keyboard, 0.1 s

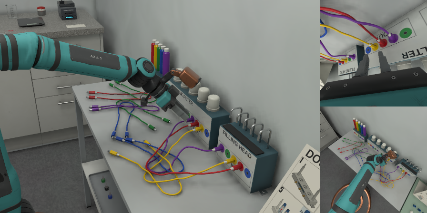R 102 593 1073, 72 69 -6, 8 0 100, 26. Camera 710, 1 46 89, 100 -2 0

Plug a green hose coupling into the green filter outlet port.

> a11 f1 w21 e4 j1
